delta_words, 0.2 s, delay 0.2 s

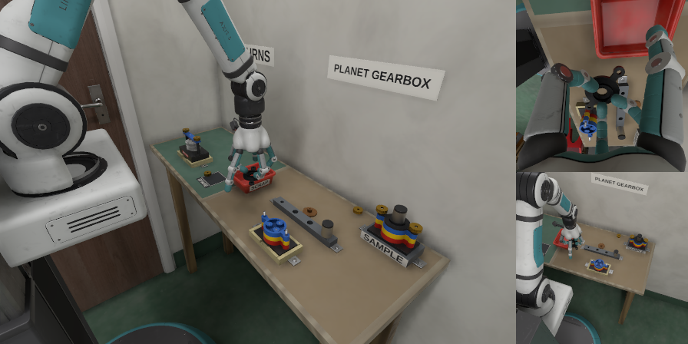R -26 410 696, 0 100 0, 92 0 -39, 29, tips 0 -22 133, 92 -30 144, 13 18 133, -13 19 133, -93 -30 143. Base. Camera 511, -1 50 86, 100 2 0

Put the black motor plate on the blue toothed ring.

R right 36 near 110 ccw 23 close 15t500507496i497500501m496495496r504495496l504501502 B500500500
